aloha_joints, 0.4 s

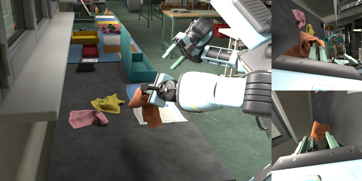R joints 110 42 -47 128 71 -90 136, 488 -122 360, 65 41 -64, -54 -34 -77, 60. L joints 151 39 -127 111 95 1 74, 572 37 295, 47 -82 -34, -30 -51 81, 8. Torso joints 397. Base. Camera 553 1015 710, 6 -92 -40, -100 -7 2
[2.640, 0.682, -2.214, 1.937, 1.661, 0.025, 1.296, 0.08, 1.925, 0.736, -0.814, 2.241, 1.233, -1.578, 2.369, 0.55, 0.397, 0.000, 0.000, 0.000]

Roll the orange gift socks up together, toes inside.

[2.611, 0.695, -2.124, 1.925, 1.538, -0.032, 1.141, 0.07, 1.931, 0.734, -0.813, 2.239, 1.236, -1.581, 2.369, 0.55, 0.396, 0.000, 0.000, 0.000]
